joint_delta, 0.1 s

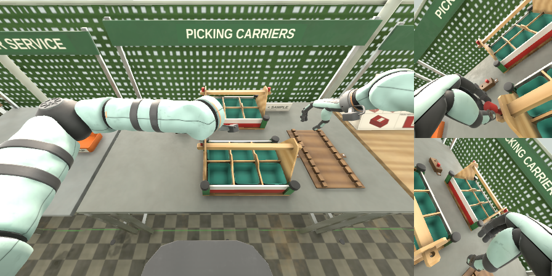R joints 101 98 -99 110 108 -47 25, 500 -358 243, 0 0 -100, 94 34 0, 35, tips 13 16 104, 18 63 105, 4 63 106. L joints 89 35 -69 114 101 -133 155, 460 21 214, 2 0 -100, -97 -26 -2, 9, tips 13 -27 105, 19 -51 106, 3 -46 105. Torso joints 256. Base. Head 0 42. Camera 135 -2 580, 66 0 -75, 0 -100 0

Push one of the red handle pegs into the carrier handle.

R500500500500500500500501t500500500i500500500m500500500 L499500499500499501500491t501494499i499506498m500500500 B500500500
